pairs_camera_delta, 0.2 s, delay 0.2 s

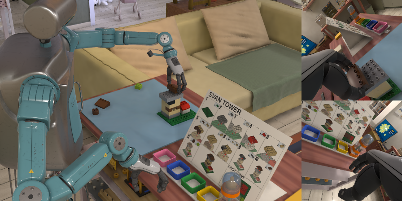R -8 282 1317, 0 87 50, 100 -4 7, 57, tips 15 10 124, 21 83 125, 4 83 125. L 112 -65 1890, -2 87 50, -58 -42 70, 58, tips 15 -11 125, 21 -83 125, 4 -84 125. Base. Camera 1852, 1 -87 -50

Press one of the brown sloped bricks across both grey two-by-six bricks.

R: position x=+0 y=+0 z=+0 grip=+1 thumb thumb_x=+0 thumb_y=-1 thumb_z=+0 index index_x=+0 index_y=+0 index_z=+0 middle middle_x=+0 middle_y=+0 middle_z=+0 | L: position x=+2 y=+6 z=+4 rotation rx=+0.0 ry=+1.0 rz=+0.0 grip=-15 thumb thumb_x=+2 thumb_y=-28 thumb_z=-5 index index_x=-1 index_y=+18 index_z=-2 middle middle_x=+0 middle_y=+7 middle_z=-1 | base forward=+0 left=+0 turn_left=+0.0
